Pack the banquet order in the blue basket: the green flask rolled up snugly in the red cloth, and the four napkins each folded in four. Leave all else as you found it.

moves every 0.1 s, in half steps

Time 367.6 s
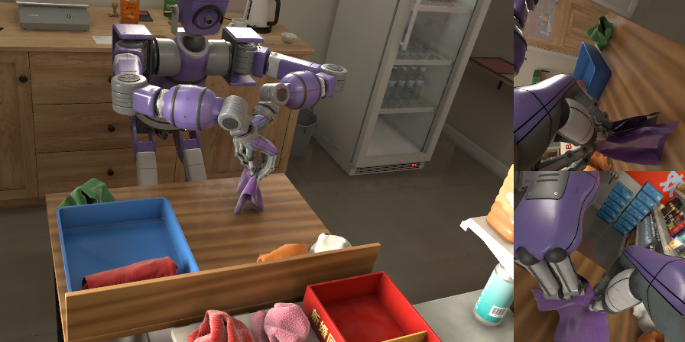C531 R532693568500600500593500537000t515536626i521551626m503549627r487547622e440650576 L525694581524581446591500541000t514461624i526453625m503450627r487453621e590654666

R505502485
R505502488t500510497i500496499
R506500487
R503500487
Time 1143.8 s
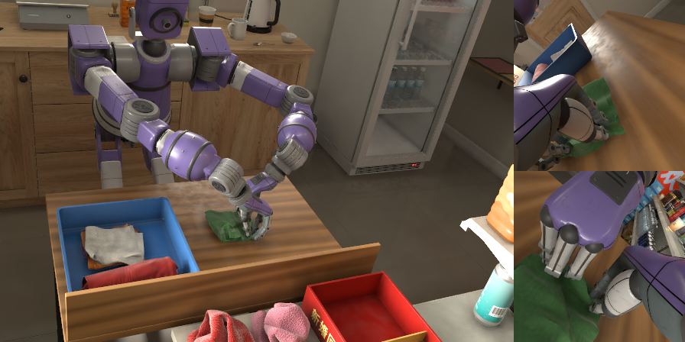C531 R534725541503600492593500537001t514534626i521552626m503549626r488547621e448665569 L528725562499599490593505537000t514463626i521449626m503448627r487452621e561670645

Rt502514496i499495498m501496498 Lt504473489
Rt502523493i499492496m501494497
Rt503528490i499488495m501491496
Li502515494
Rt503528490
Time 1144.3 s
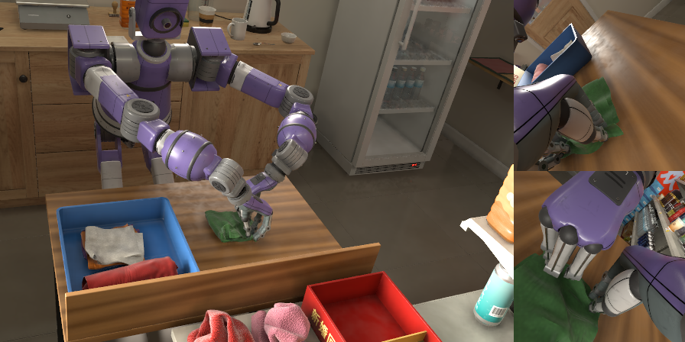C531 R534725541504600492593500537000t515536626i522550626m505550627r488547621e448665569 L528726562499599490593505537000t512463626i517450625m504449627r487453621e561670645

Ri498488495m500490495
hold
hold
hold
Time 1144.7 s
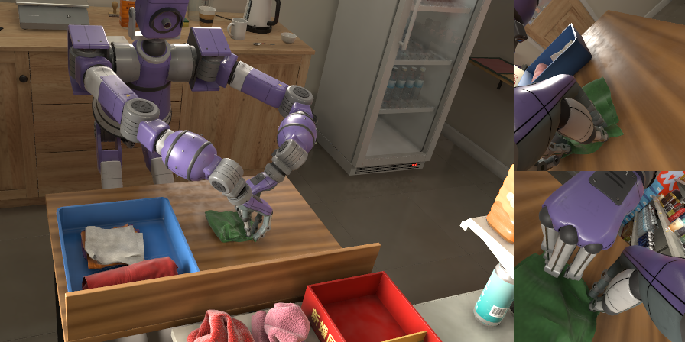C531 R534725541504600492593500537000t515537626i523552626m503550627r488547621e448665569 L528726562499599490593505537000t512463626i517450625m504449627r487453621e561670645

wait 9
R498504499 L502502501
R498500499 L502496501
R498494499 L500490500501500498500
R498488499 L498486499
R498482499 L498484499500500497500
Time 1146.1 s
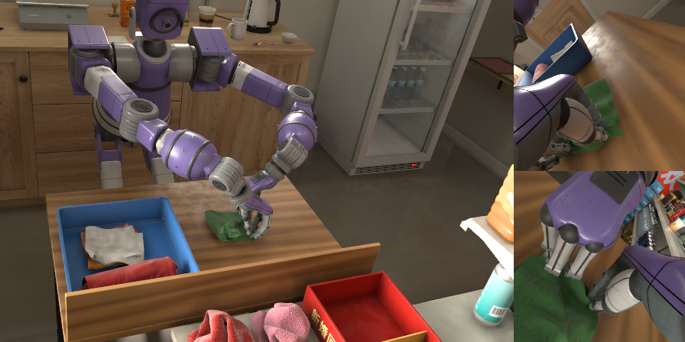C531 R534724541503600492593500538000t516538626i524552626m502550627r488547621e448665568 L528724562499600490593504537000t512464626i517450625m504449627r487453621e561670645

R498480499 L498482499500500497500
R498480499i496486494 L497478500500500497500
R497478500m501497498 L496476499
R496474499 L494474498500500497500
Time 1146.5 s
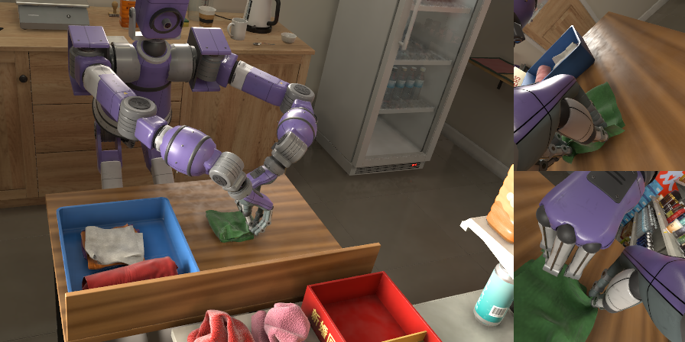C531 R534720541503600492593500537000t514543624i523554627m504544624r488547621e446662567 L528720562501599490593503537000t512463626i517450625m504449627r487453621e562668645

R494470498 L491472498
R494468498 L489470498501500496500
R494470498 L490470496
R497482497 L494480498
